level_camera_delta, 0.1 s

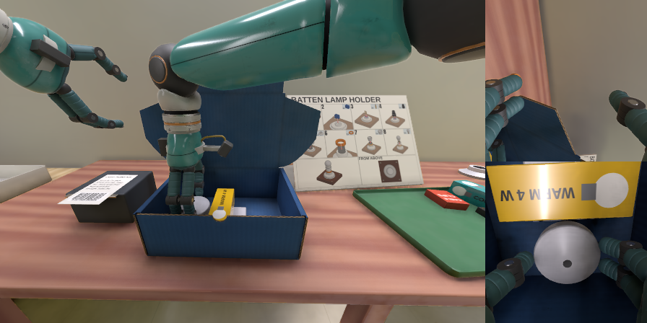R -101 202 278, 0 100 0, -3 0 -100, 63, tips 0 -40 146, 12 39 147, -12 40 147. L -262 5 356, 18 48 86, 9 -88 47, 84, tips 0 51 146, 12 -50 147, -12 -50 147. Base. Head 2 22. Camera 255, 0 38 93, 100 0 0

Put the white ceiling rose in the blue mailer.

R500467500500500500510t500494500i500506500m500505500 L500500500500500500501t500500500i500500500m500500500 B500500500
